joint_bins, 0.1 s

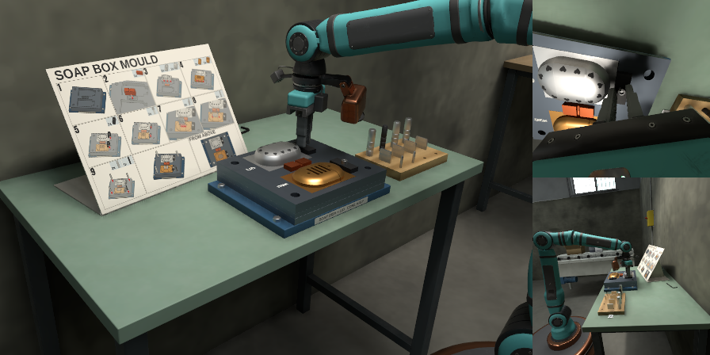R joints -6 -2 107 0 74 168, 632 55 910, 1 0 -100, 30 -95 0, 17. Camera -72 929 1332, 62 -66 -42, -72 -69 3

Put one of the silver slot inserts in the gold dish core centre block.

128 127 125 128 131 126 60
